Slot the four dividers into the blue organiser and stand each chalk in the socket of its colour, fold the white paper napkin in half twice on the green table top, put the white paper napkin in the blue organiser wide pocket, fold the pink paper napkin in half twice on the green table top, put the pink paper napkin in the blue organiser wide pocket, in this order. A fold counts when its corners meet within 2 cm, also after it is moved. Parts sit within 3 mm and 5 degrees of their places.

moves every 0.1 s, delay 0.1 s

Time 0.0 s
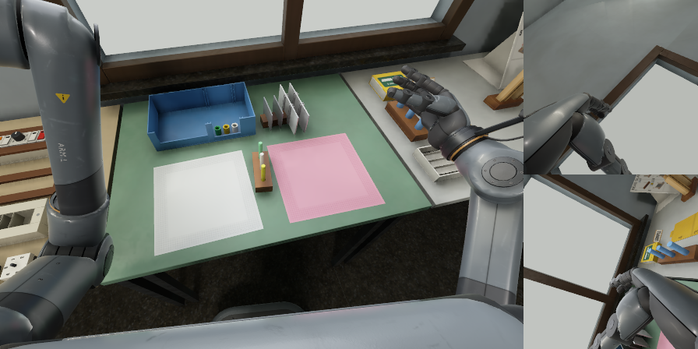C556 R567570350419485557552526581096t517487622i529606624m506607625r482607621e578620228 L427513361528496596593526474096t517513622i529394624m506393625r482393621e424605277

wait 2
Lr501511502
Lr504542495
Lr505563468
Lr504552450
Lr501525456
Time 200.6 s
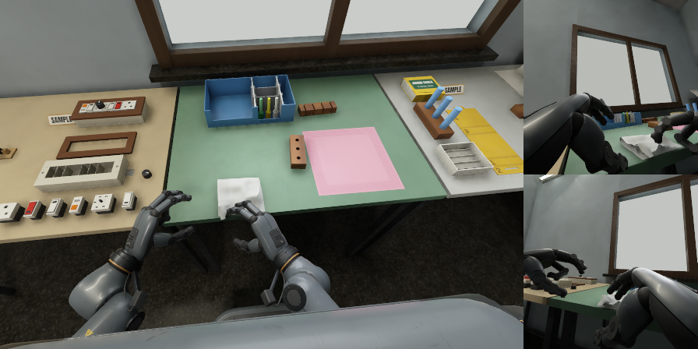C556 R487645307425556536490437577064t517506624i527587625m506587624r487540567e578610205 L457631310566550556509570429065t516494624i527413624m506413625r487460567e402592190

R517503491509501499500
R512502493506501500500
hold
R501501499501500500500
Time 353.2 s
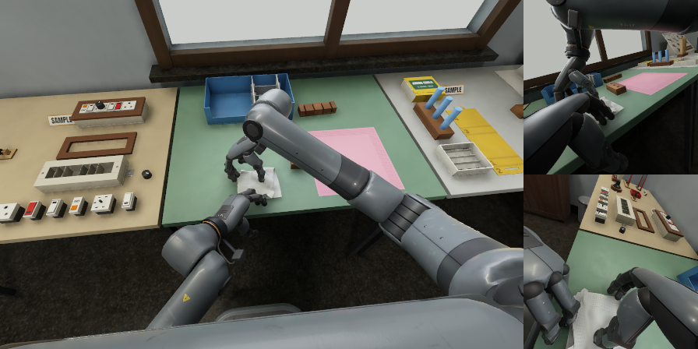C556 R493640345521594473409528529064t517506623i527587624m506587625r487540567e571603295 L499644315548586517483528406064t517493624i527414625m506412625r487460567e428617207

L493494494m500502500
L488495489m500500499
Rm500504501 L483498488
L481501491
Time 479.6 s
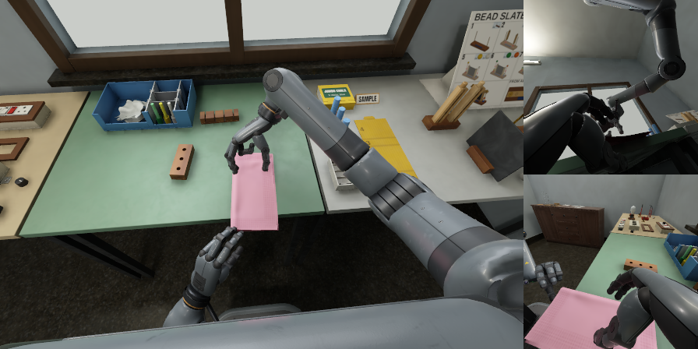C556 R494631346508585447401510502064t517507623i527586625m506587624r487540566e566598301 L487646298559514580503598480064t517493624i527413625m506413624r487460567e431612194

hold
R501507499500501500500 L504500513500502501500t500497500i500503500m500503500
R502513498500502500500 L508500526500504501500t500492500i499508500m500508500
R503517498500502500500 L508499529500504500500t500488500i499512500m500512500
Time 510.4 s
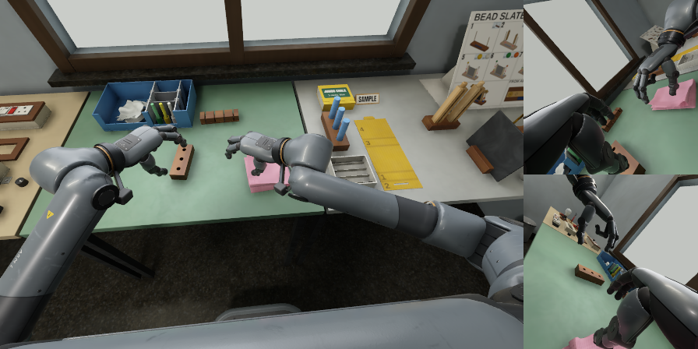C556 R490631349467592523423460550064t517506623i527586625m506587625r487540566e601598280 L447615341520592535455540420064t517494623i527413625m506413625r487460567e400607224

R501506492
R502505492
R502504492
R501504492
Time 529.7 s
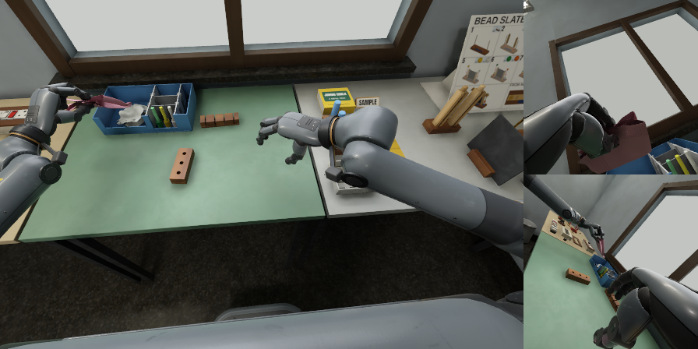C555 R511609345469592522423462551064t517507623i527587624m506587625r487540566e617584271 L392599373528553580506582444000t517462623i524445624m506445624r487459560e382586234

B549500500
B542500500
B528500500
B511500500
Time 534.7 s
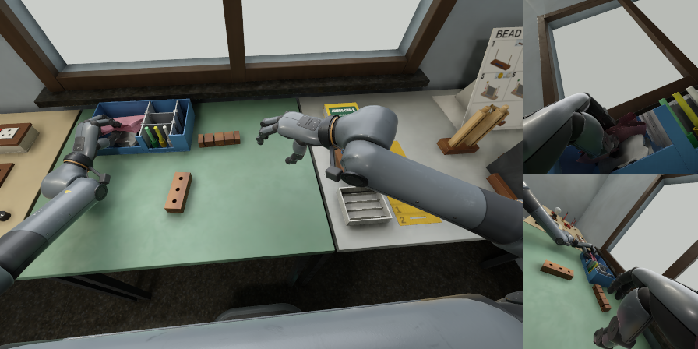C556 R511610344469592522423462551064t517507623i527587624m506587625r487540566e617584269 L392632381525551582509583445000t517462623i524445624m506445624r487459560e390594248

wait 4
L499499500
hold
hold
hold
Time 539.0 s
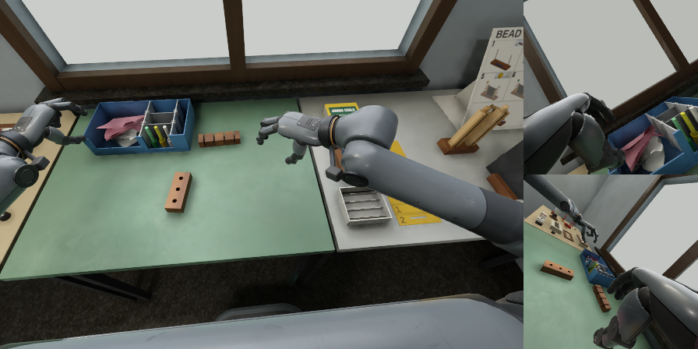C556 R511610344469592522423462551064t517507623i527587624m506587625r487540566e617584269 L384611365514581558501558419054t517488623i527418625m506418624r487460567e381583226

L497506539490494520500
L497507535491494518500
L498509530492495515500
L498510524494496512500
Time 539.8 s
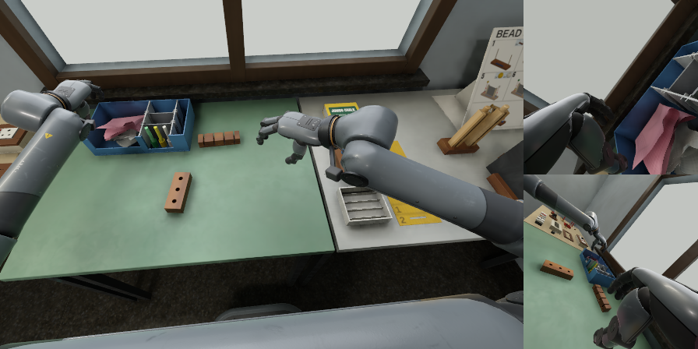C556 R511610344469592522423462551064t517507623i527587624m506587625r487540566e617584269 L380617386475589539493538408064t517494623i527413625m506413624r487460567e391593257

hold
hold
hold
L498505507
L496510514
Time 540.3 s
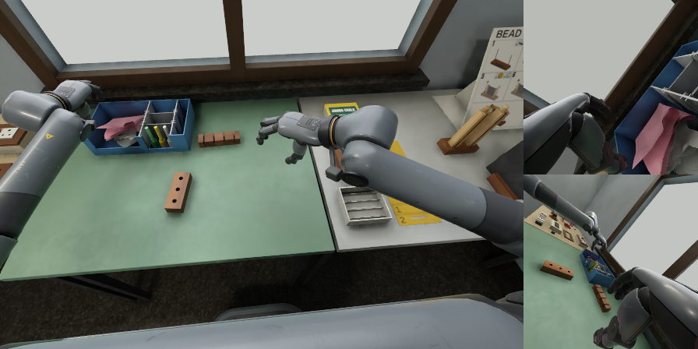C556 R511610344469592522423462551064t517507623i527587624m506587625r487540566e617584269 L380617386475589539493539408064t517494623i527413625m506413624r487460567e391593257

L497512516
L497513514
L498513510
L499512506
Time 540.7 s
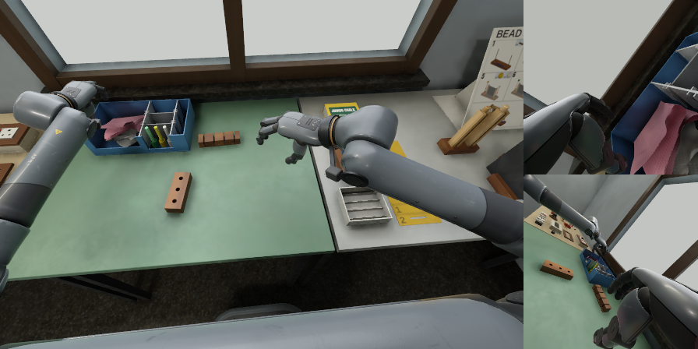C556 R511610344469592522423462551064t517507623i527587624m506587625r487540566e617584269 L378622392475589539493538408064t517494623i527413625m506413624r487460567e394593263

L501511501
L502508498
L503507495
L504507493
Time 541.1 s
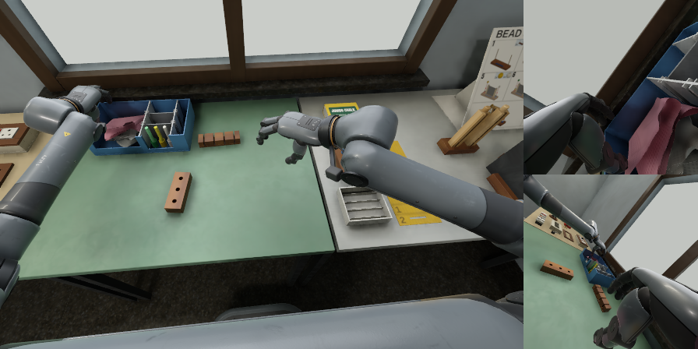C556 R511610344469592522423462551064t517507623i527587624m506587625r487540566e617584269 L378626394475589539493539408064t517494623i527413625m506413624r487460567e396595264

L505507492
L505506492
L505508492
L505508494
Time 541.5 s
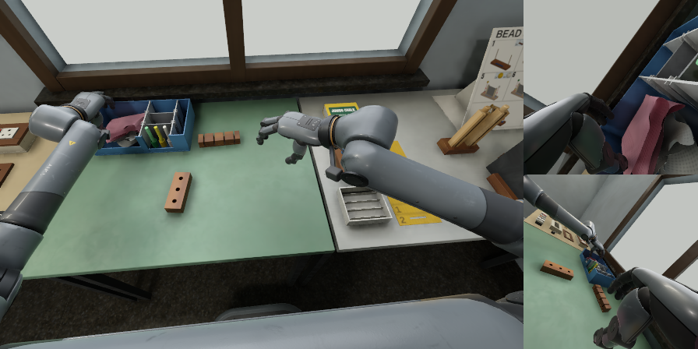C556 R511610344469592522423462551064t517507623i527587624m506587625r487540566e617584269 L380629390475589539493539408064t517494623i527413625m506413624r487460567e397597261

L504509494
L504509495
L503509497
L502508498
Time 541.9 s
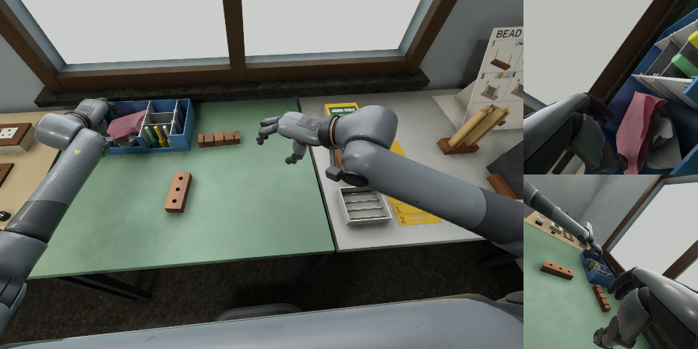C556 R511610344469592522423462551064t517507623i527587624m506587625r487540566e617584269 L382633388475588539493539408064t517494623i527413625m506413624r487460567e398600258

L501506498
L500504499
hold
hold
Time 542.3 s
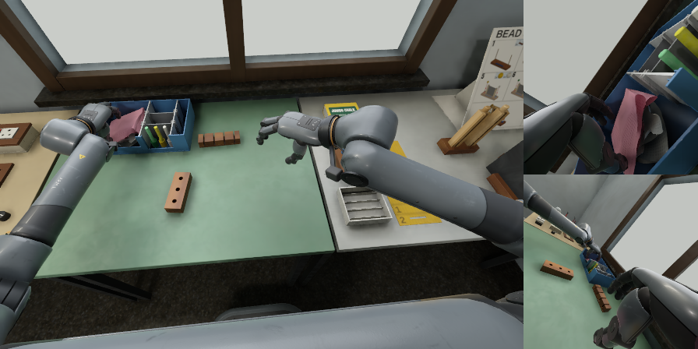C556 R511610344469592522423462551064t517507623i527587624m506587625r487540566e617584269 L383636387475588539493539408064t517494623i527413625m506413624r487460567e399601258

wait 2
L500499499
L500497499
L500495500
L500493500
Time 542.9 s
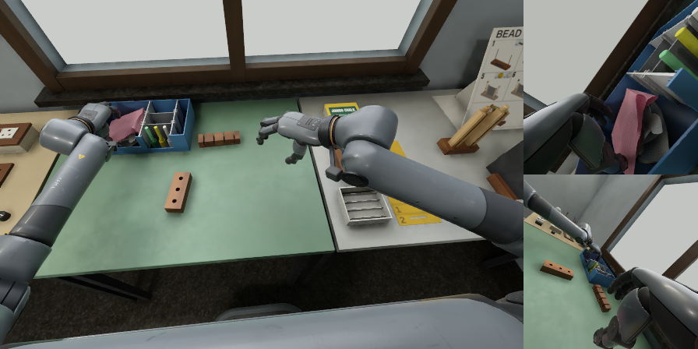C556 R511610344469592522423462551064t517507623i527587624m506587625r487540566e617584269 L383635387475589539493539408064t517494623i527413625m506413624r487460567e399601257

L500491500
L500489500
L499485499
L498480499
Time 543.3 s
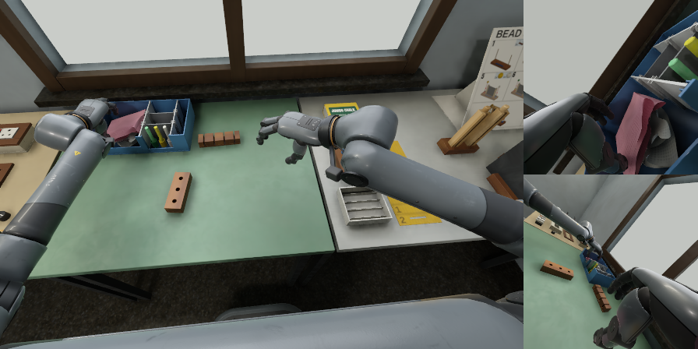C556 R511610344469592522423462551064t517507623i527587624m506587625r487540566e617584269 L383631387475588539493539408064t517494623i527413625m506413624r487460567e397600257

L497477498
L496475498
L496477497
L496480498
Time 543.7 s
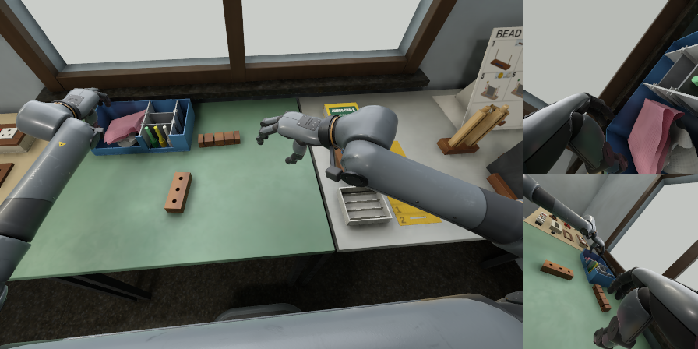C556 R511610344469592522423462551064t517507623i527587624m506587625r487540566e617584269 L381621386475588539493539408064t517494623i527413625m506413624r487460567e394596257

L497489498
hold
hold
hold
L501500503501499506500t500505500i500495500m500495500
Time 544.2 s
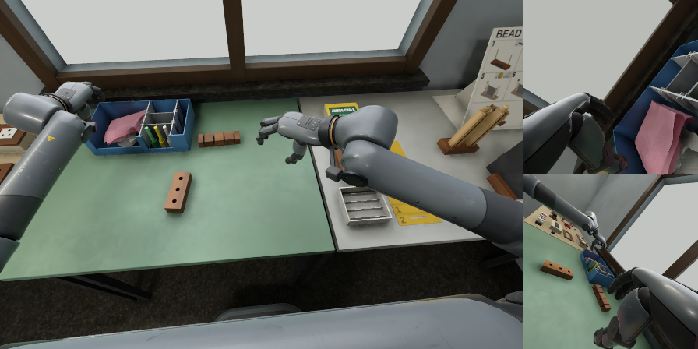C556 R511610344469592522423462551064t517507623i527587624m506587625r487540566e617584269 L380617386475589539493539408064t517494623i527413625m506413624r487460567e392594256

L501500505502498512500t500508500i501492500m500492500
L502501506503497514500
L501502506503497515500
L501503506503497515500
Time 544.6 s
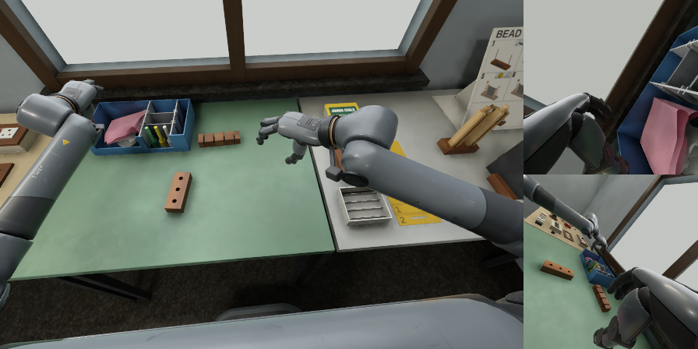C556 R511610344469592522423462551064t517507623i527587624m506587625r487540566e617584269 L380617387462583541490540409077t517500623i528406625m506406624r487460567e395597258

L500504505503497514500
L498510505502498511500
L496516505501498509500
L495522505501499505500
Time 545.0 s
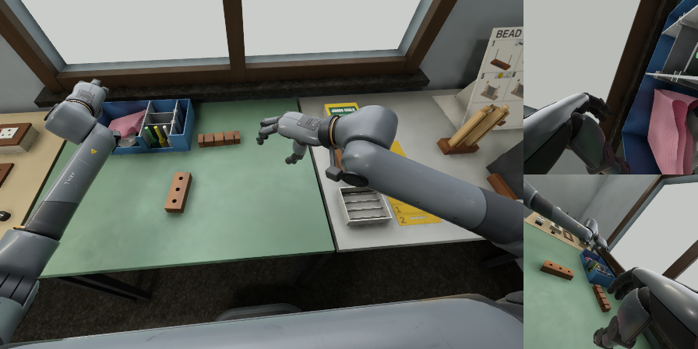C556 R511610344469592522423462551064t517507623i527587624m506587625r487540566e617584269 L379619390445572542485541410080t517501623i528405625m506405624r487460567e401602260

L495523503
L496521501
L497517500
L499510500
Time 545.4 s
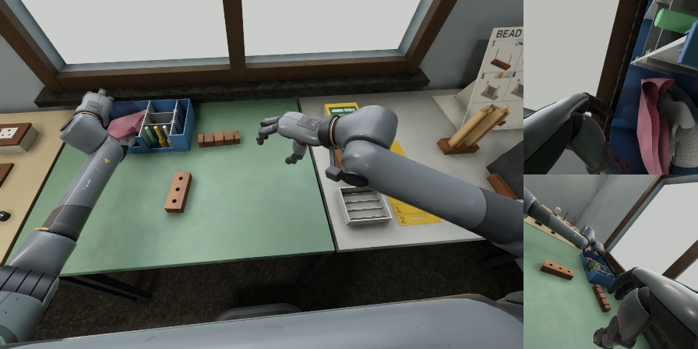C556 R511610344469592522423462551064t517507623i527587624m506587625r487540566e617584269 L377628392442569542484541410080t517502623i528405625m506405624r487460567e406605261

hold
hold
hold
L498503501
L498506503500501500500
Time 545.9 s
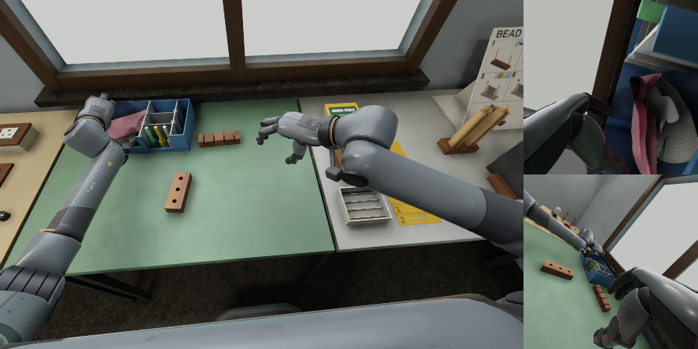C556 R511610344469592522423462551064t517507623i527587624m506587625r487540566e617584269 L377630392442569542484541410080t517502623i528405625m506405624r487460567e407606262

L498509503
L499509502
L499509500
L499508500
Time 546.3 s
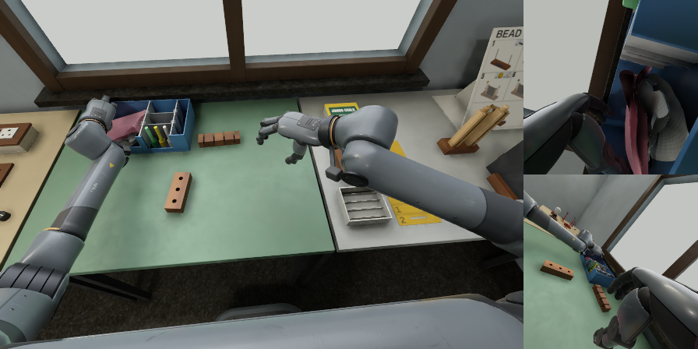C556 R511610344469592522423462551064t517507623i527587624m506587625r487540566e617584269 L376634393442569542484541410080t517501623i528405625m506405624r487460567e409606263

L500506499
L501503499
L502501499
L504500498
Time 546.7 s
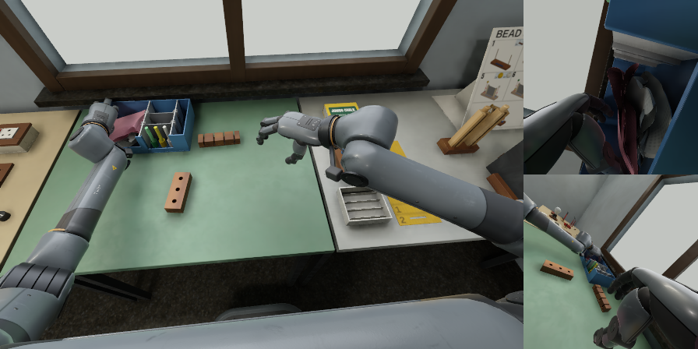C556 R511610344469592522423462551064t517507623i527587624m506587625r487540566e617584269 L376636393442569543484541410080t517501623i528405625m506405624r487460567e410607263

L505499497
L505499497
L503500498e498499497
L502501498e498499498
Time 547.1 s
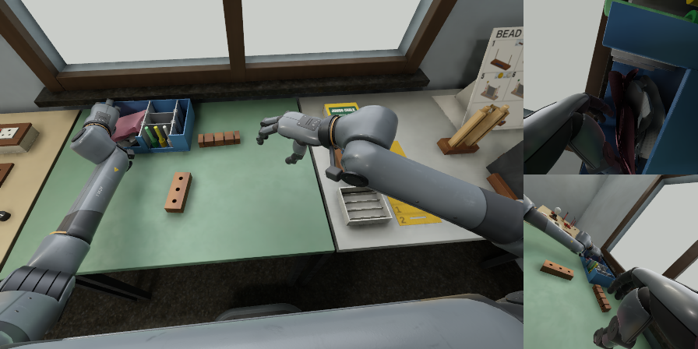C556 R511610344469592522423462551064t517507623i527587624m506587625r487540566e617584269 L378636392442569543484541410080t517501623i528405625m506405624r487460567e410608262

L501500499e499500499
hold
hold
hold
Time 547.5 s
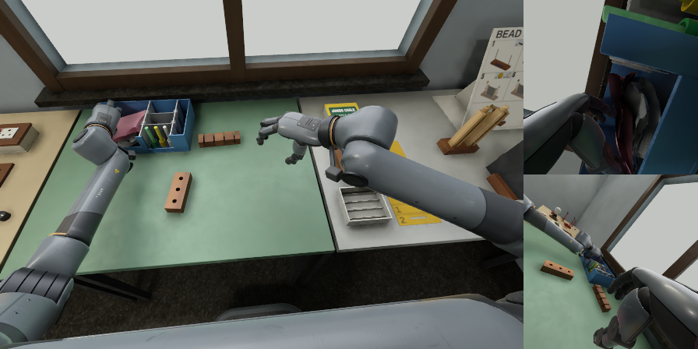C556 R511610344469592522423462551064t517507623i527587624m506587625r487540566e617584269 L379636391442569543484541410080t517501623i528405625m506405624r487460567e410608261

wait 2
L500499500
L499497500
L499494500
L499492499
L499490499
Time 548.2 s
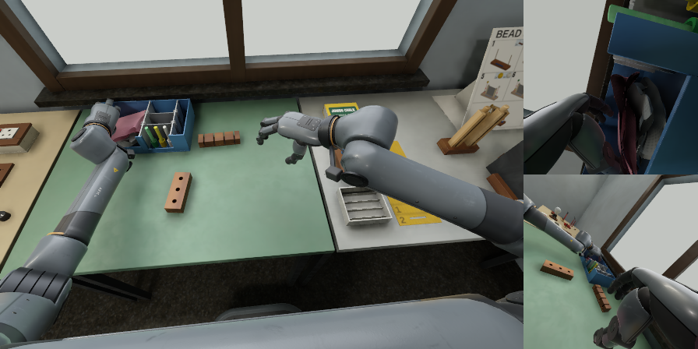C556 R511610344469592522423462551064t517507623i527587624m506587625r487540566e617584269 L378635391442569543484541410080t517501623i528405625m506405624r487460567e409608261

L499488499
L499482499
L499475498
L491470497497500497500
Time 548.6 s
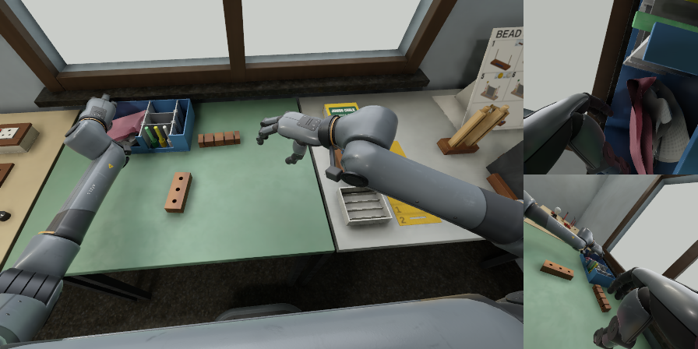C556 R511610344469592522423462551064t517507623i527587624m506587625r487540566e617584269 L378630391442569543484541410080t517501623i528405625m506405624r487460567e406606260

L483469495494500494500
L474472493492500492500
L466480492490501490500
L463492492488501489500
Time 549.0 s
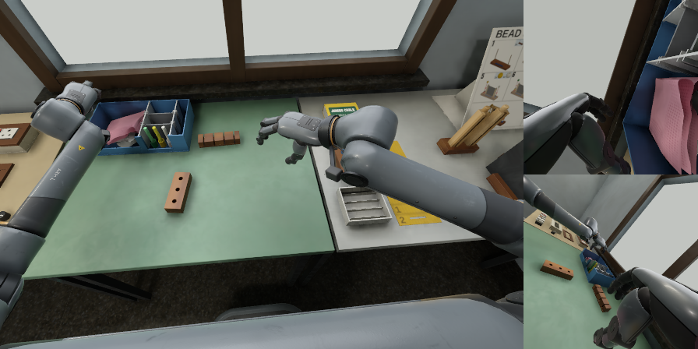C556 R511610344469592522423462551064t517507623i527587624m506587625r487540566e617584269 L372618388447576537486535408080t517501623i528405625m506405624r487460567e395596260

L462500491488501488500
L465505491489500489500
L468504493491500490500
L475504494493500491500
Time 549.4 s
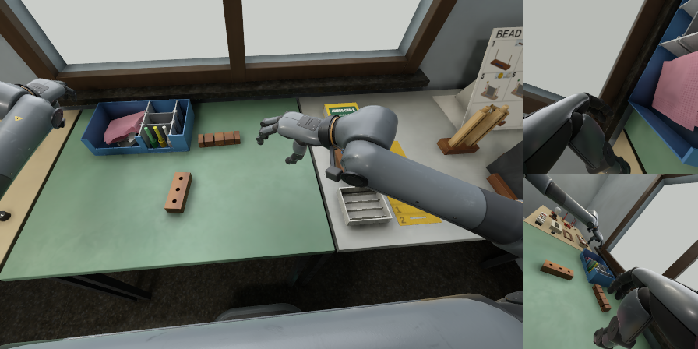C556 R511610344469592522423462551064t517507623i527587624m506587625r487540566e617584269 L356617384461589523490521403080t517501623i528405625m506405624r487460567e387583262

L482502496494500493500
L490501497
L497500499
L500501499500500500500
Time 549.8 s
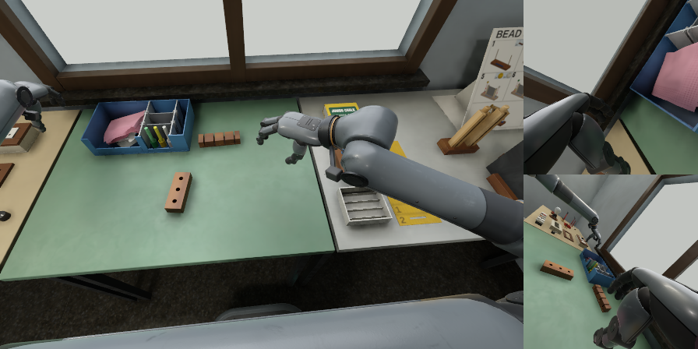C556 R511610344469592522423462551064t517507623i527587624m506587625r487540566e617584269 L348619382469594516491513401080t517501623i528405625m506405624r487460567e386577266

L500500500
hold
hold
hold
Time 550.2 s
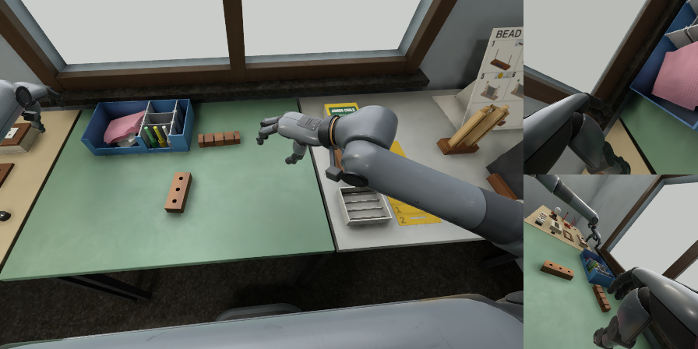C556 R511610344469592522423462551064t517507623i527587624m506587625r487540566e617584269 L348619382469594516491513401080t517501623i528405625m506405624r487460567e386577266

hold
hold
hold
hold
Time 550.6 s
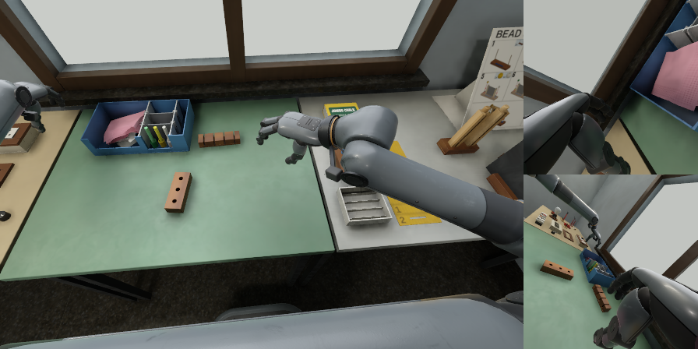C556 R511610344469592522423462551064t517507623i527587624m506587625r487540566e617584269 L348619382469594516491513401080t517501623i528405625m506405624r487460567e386577266

hold
hold
hold
hold
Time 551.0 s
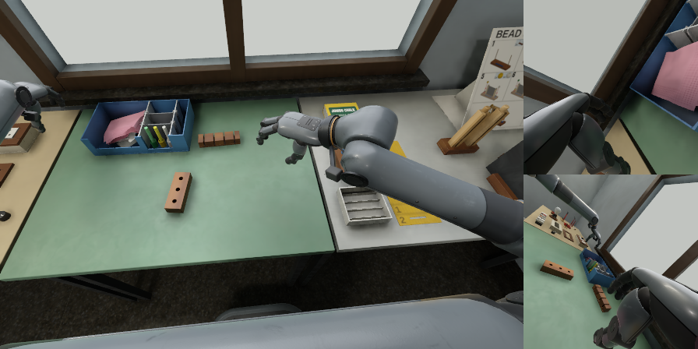C556 R511610344469592522423462551064t517507623i527587624m506587625r487540566e617584269 L348619382469594516491513401080t517501623i528405625m506405624r487460567e386577266

hold
hold
hold
L499495489
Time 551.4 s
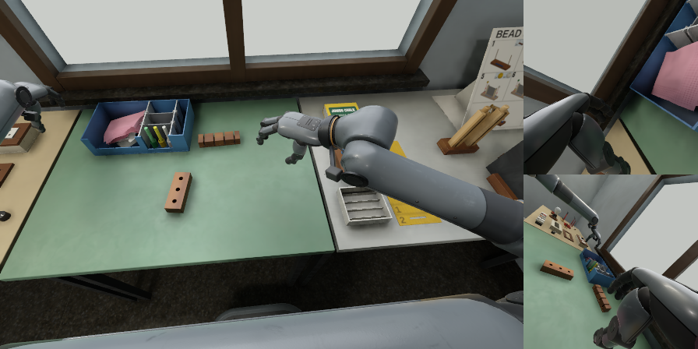C556 R511610344469592522423462551064t517507623i527587624m506587625r487540566e617584269 L348619382469594516491513401080t517501623i528405625m506405624r487460567e386577266

L498490476
L497486465
L496485460e481487457
L496485459
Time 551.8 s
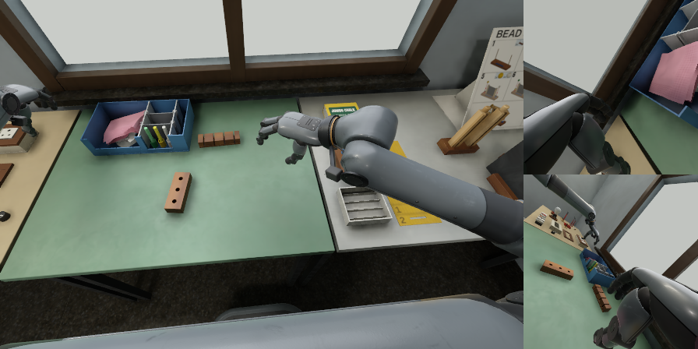C556 R511610344469592522423462551064t517507623i527587624m506587625r487540566e617584269 L347615373469594516491513401080t517501623i528405625m506405624r487460567e382577256

L497485461
L497486466
L497489471
L498491477
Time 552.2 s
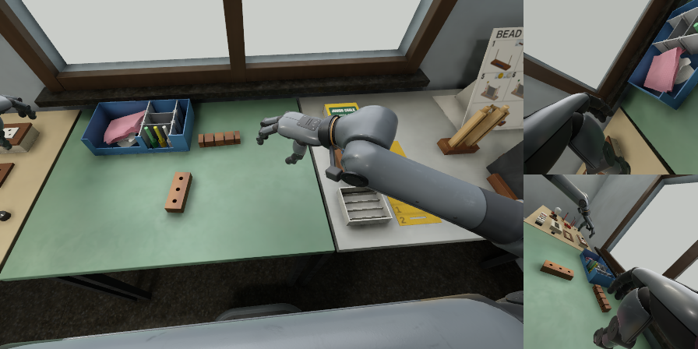C556 R511610344469592522423462551064t517507623i527587624m506587625r487540566e617584269 L346609357469594516491514401080t517501623i528405625m506405624r487460567e376569238

L499493483
L499496491
hold
hold
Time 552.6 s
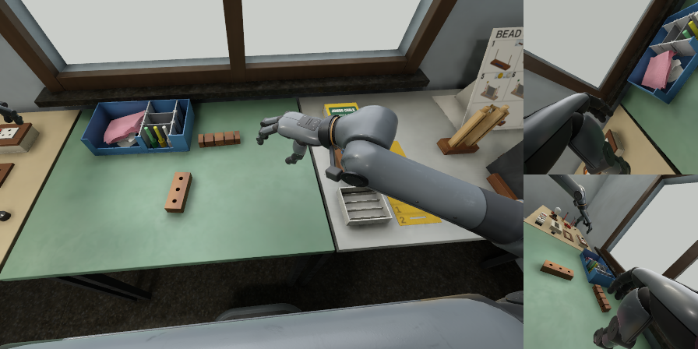C556 R511610345469592522423462551064t517507623i527587624m506587625r487540566e617584269 L346606349470594515491513401080t517501623i528405625m506405624r487460567e375565231

L500500500
hold
hold
hold
